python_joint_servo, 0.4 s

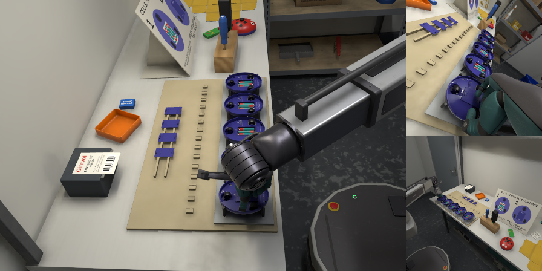R joints -35 84 140 -20 -104 133, 558 270 58, 3 15 -99, -18 -97 -15, 12, tips 17 26 104, 17 70 106, 6 36 87, -8 31 78, -18 32 70. Torso joints 689. Base. Camera 546 790 778, 13 -71 -69, -99 -8 -10
arm.servo_j([-0.603, 1.464, 0.140, -0.354, -1.811, 2.330])
arm.gripper.move(0.012)
arm.move_thumb(0.017, 0.026, 0.104)
arm.move_index(0.017, 0.070, 0.106)
arm.move_middle(0.006, 0.036, 0.087)
arm.move_ring(-0.008, 0.031, 0.078)
arm.move_little(-0.018, 0.032, 0.070)
torso.move(0.689)
base.move(0.000, 0.000, 0.000)

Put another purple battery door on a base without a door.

arm.servo_j([-0.554, 1.479, 0.153, -0.403, -1.818, 2.249])
arm.gripper.move(0.021)
arm.move_thumb(0.016, 0.019, 0.105)
arm.move_index(0.016, 0.076, 0.105)
arm.move_middle(0.006, 0.036, 0.086)
arm.move_ring(-0.009, 0.032, 0.078)
arm.move_little(-0.017, 0.032, 0.070)
